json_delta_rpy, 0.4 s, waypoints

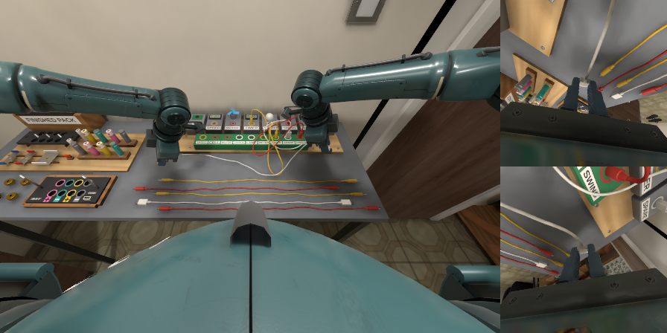R 483 -226 90, 6 -49 -87, 92 -31 24, 16. L 446 264 72, 6 49 -87, -93 -29 -23, 16. Base. Head 0 52. Camera 104 0 470, 62 0 -79, 0 -100 0

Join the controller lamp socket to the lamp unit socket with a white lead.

{"right": {"position": {"x": 46.6, "y": 39.7, "z": 43.8}, "rotation": {"roll": 18.0, "pitch": -13.4, "yaw": -18.3}, "grip": 0.00}, "left": {"position": {"x": 4.7, "y": -37.8, "z": 23.5}, "rotation": {"roll": -17.6, "pitch": -12.6, "yaw": 17.4}, "grip": 0.00}, "base": {"forward": -0.1, "left": 0.0, "turn_left": 0.0}}
